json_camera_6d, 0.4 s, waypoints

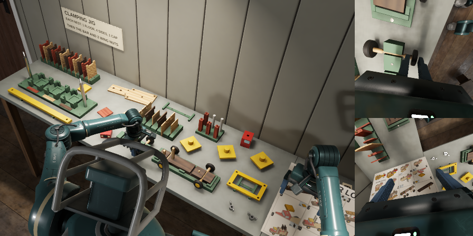R 379 252 1019, -4 72 69, -78 -45 43, 110. L -186 151 1495, -4 73 68, -53 56 -63, 22. Base. Camera 1983, 4 -73 -68
{"right": {"position": [0.379, 0.252, 1.019], "rotation": [-0.621, 0.525, -0.582, -0.783, -0.449, 0.430], "gripper": 0.110}, "left": {"position": [-0.186, 0.151, 1.495], "rotation": [0.845, 0.389, -0.368, -0.534, 0.565, -0.629], "gripper": 0.022}, "base": [0.000, 0.000, 0.000]}

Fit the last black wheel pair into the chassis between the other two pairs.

{"right": {"position": [0.379, 0.252, 1.019], "rotation": [-0.621, 0.525, -0.582, -0.783, -0.449, 0.430], "gripper": 0.110}, "left": {"position": [-0.186, 0.151, 1.494], "rotation": [0.845, 0.388, -0.368, -0.534, 0.565, -0.629], "gripper": 0.006}, "base": [0.000, 0.000, 0.000]}
